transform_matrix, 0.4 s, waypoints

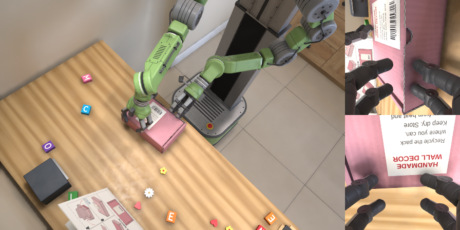R 706 -1 88, 17 1 -99, -7 100 0, 51, tips 18 -38 147, 18 30 146, -18 32 147, -18 -31 147. L 543 74 76, 86 5 -50, -50 -3 -86, 24, tips 18 20 147, 18 -20 146, -18 -20 146, -18 20 147. Base. Camera 1036 357 1140, -39 -24 -89, -71 70 13
right matrix: -0.983 -0.070 0.171 0.706 -0.070 0.998 0.007 -0.001 -0.171 -0.005 -0.985 0.088; gripper: 0.051; thumb: 0.018 -0.038 0.147; index: 0.018 0.030 0.146; middle: -0.018 0.032 0.147; ring: -0.018 -0.031 0.147
left matrix: 0.058 -0.501 0.863 0.543 -0.998 -0.032 0.049 0.074 0.003 -0.865 -0.502 0.076; gripper: 0.024; thumb: 0.018 0.020 0.147; index: 0.018 -0.020 0.146; middle: -0.018 -0.020 0.146; ring: -0.018 0.020 0.147
base: 0.000 0.000 0.000

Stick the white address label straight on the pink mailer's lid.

right matrix: -0.983 -0.071 0.170 0.708 -0.070 0.997 0.009 -0.001 -0.171 -0.003 -0.985 0.087; gripper: 0.055; thumb: 0.018 -0.033 0.147; index: 0.018 0.036 0.147; middle: -0.018 0.031 0.146; ring: -0.018 -0.031 0.146
left matrix: 0.058 -0.503 0.863 0.545 -0.998 -0.032 0.049 0.073 0.003 -0.864 -0.504 0.076; thumb: 0.018 0.021 0.147; middle: -0.018 -0.020 0.147
